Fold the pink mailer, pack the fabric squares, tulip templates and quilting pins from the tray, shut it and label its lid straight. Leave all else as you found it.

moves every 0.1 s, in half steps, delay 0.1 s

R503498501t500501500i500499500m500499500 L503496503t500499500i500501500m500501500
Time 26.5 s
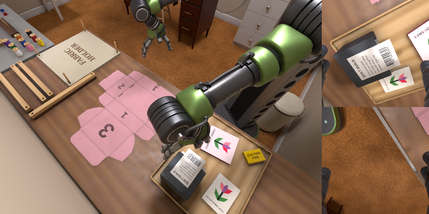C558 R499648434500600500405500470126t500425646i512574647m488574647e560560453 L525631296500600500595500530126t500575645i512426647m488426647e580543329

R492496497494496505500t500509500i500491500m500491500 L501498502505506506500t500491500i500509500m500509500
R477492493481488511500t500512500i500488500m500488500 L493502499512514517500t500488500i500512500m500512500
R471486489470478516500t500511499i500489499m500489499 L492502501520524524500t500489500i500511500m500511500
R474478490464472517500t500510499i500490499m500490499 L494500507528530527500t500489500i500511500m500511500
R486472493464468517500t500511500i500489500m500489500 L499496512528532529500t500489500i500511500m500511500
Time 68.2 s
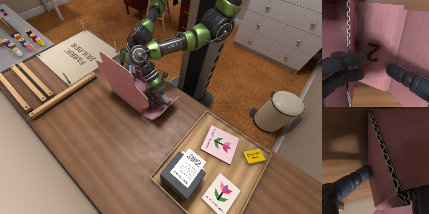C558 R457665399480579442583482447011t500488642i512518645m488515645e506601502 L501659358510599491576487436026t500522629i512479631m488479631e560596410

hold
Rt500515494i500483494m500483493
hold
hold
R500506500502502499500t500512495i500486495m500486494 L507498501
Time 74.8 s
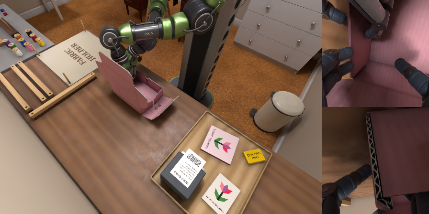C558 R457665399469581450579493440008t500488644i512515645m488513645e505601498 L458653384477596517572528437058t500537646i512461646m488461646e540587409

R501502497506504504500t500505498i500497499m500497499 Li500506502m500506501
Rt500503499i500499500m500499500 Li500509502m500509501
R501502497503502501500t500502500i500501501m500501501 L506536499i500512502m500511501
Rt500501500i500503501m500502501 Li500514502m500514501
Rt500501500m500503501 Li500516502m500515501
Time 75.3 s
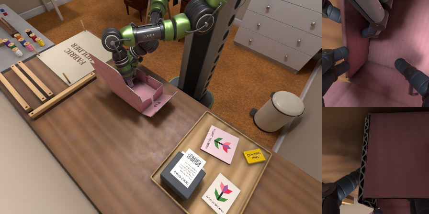C558 R457665399465581453578497437007t500487644i512512645m488510644e504601497 L458654384475595519571531437064t500537646i512456646m488456646e541587409

Rt500501500i500502501 Li500518501m500517501
Rt500497501m500504502 L509530500i500520501m500519500
Ri500501501 L507516501i500521500m500520500
Rt500497501m500502501 L503498503i500522500m500520499
Rt500499500 L501482506i500520499m500518499
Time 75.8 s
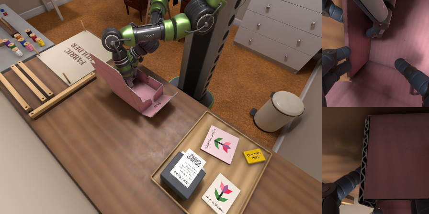C558 R457666399465581453578497437013t500484645i512515646m488515647e504601496 L458654384475595519571532437059t500537646i512460647m488460647e541587409

L499468507
L501470506
Li500504499m500501499
Li500490500m500491500
Rt500501500i500498500 L503494503i500487501m500488501
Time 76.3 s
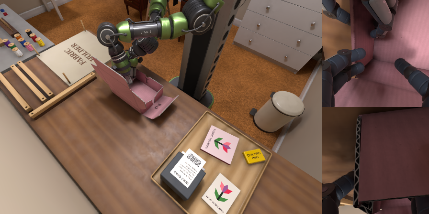C558 R456666398465581453578497437016t500483646i512516647m488516647e504602497 L457650385479596516573526437042t500537646i512478646m488477646e539587410

hold
Li500494500
Ri500499500m500494500 Lt500506500i500491500m500492500
R503500501499498498500 Lt500507500i500492500m500492500
R503500501m500494500
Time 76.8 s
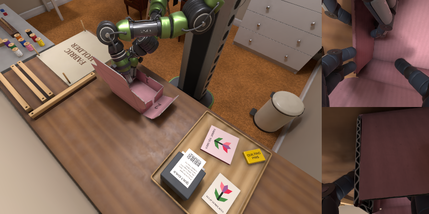C558 R456666399465581453578497437015t500483646i512516647m488515647e504601497 L457649385480597516573526437057t500538646i512464647m488464647e539587410

R501500502497498499500t500511496i500492497m500494497
R501500502497498499500t500520491i500485494m500487494
R501500502497498497500t500526486i500480491m500481490
Rt500520489i500484493 Lt500495500i500505500m500505500
R501500502498498496500t500520490i500483493m500481491
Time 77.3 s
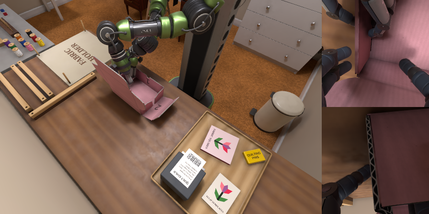C558 R457666399467581452578495438003t500490643i512511645m488510646e505601498 L457649385480597516573526437068t500543646i512458647m488458647e539587410

Lt500495500i500505500m500505500
R501498502497498499500t500519490 Lt500497500
R500498500497498499500 Lt500492499i500506499m500506499
R501498502497498497500 Lt500497499i500502499m500502499
Lt500501500i500499500m500499500
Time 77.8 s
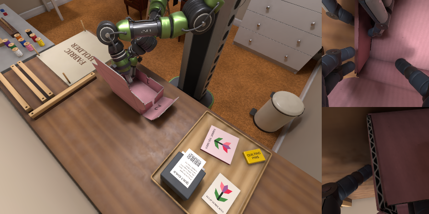C558 R456666399469581450579493439003t500490643i512510645m488510646e505601499 L457649385480597516573526437054t500536645i512465647m488465647e539587410

R503498501498496496500 Li500498500m500498500
hold
hold
hold
hold
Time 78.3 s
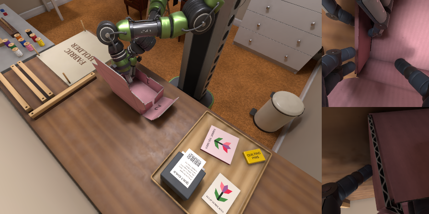C558 R456666399472581449580491441003t500490643i512510645m488510646e505601499 L457649385480597516573526437055t500537645i512464646m488464646e539587410

hold
hold
L504498500
hold
Rt500519491i500483491m500481490
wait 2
Rt500515494i500486494m500485493
Rt500512495i500488495m500487494
Rt500510496i500490495m500488494
Rt500509497i500491496m500489495
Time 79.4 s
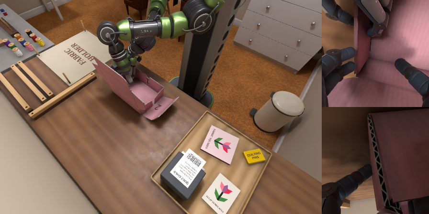C558 R456666399472581449580491441004t500489644i512510645m488510646e505601499 L458649385480597516573526437055t500537645i512464646m488464646e540587410

Rt500508497i500492496m500490495
Rt500507498i500492497m500491496
Rt500506498i500493497
hold
Rm500492496
Rt500506498
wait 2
L501506502
L501512502
L501518502
L503522501
R503498501501502502500 L504524500
R503498501502504504500 L505524498
